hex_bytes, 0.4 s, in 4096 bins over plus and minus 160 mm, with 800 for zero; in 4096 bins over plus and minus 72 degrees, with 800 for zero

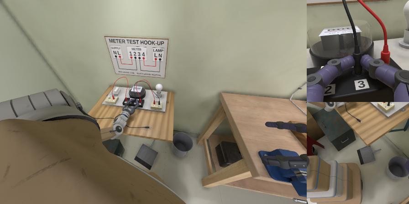R 295 248 112, -58 68 44, 71 16 69, 126, tips 0 -74 146, 0 74 147. L -148 583 594, 32 2 95, 95 2 -32, 5, tips 0 11 145, 0 -11 146. Base. Camera 648, 0 71 70, 100 0 0

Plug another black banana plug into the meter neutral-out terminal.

8008038018008008000008008008008008008007F1801803800800800FFF800800800800800800800800800
